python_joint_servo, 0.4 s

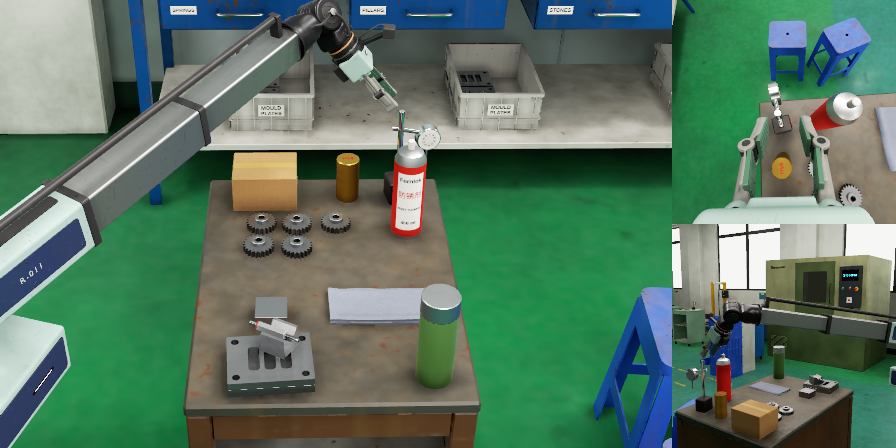R joints -71 98 262 259 -33 -75 -123, 506 957 255, 61 18 -77, 28 -96 0, 40. Torso joints 578. Base. Camera 912 -866 1263, -22 78 -58, 96 28 1
arm.servo_j([-1.238, 1.717, 0.262, 0.259, -0.571, -1.317, -2.155])
arm.gripper.move(0.040)
torso.move(0.578)
base.move(0.000, 0.000, 0.000)

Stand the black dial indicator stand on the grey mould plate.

arm.servo_j([-1.234, 1.708, 0.266, 0.263, -0.565, -1.297, -2.164])
